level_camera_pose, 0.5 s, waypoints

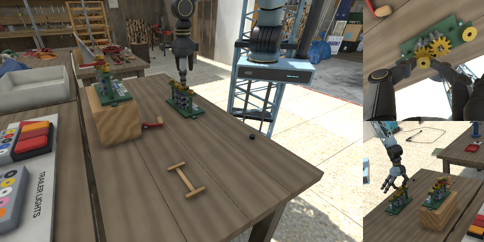R 5 275 827, 0 100 0, 6 0 100, 26, tips 0 -26 176, 30 124 157, 0 23 178, -30 125 157. Base. Camera 436, -1 52 85, 100 2 0
R501569457500600500506500600026t500500500i500500500m500500500r500500500 B500500500

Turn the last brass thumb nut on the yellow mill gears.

R501569457500600500426500567008t500515495i500486511m500480492r500485512
